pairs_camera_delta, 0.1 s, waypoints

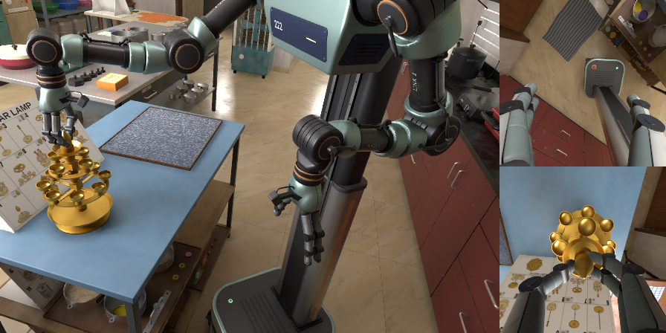R -486 -75 876, -11 83 55, -11 54 -83, 16, tips 0 -17 145, 12 17 147, -12 15 146. L 98 144 730, -11 83 55, -43 -53 73, 126, tips 0 75 145, 12 -74 147, -12 -74 147. Base. Camera 1526, 10 -83 -55

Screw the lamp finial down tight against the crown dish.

R: position x=+3 y=+0 z=-1 rotation rx=-4.0 ry=+32.6 rz=+21.6 grip=-15 thumb thumb_x=+0 thumb_y=+13 thumb_z=-5 index index_x=+0 index_y=-11 index_z=-3 middle middle_x=+0 middle_y=-8 middle_z=-3 | L: position x=+1 y=+1 z=+0 rotation rx=+0.2 ry=-0.3 rz=-0.4 | base forward=+0 left=+0 turn_left=+0.0
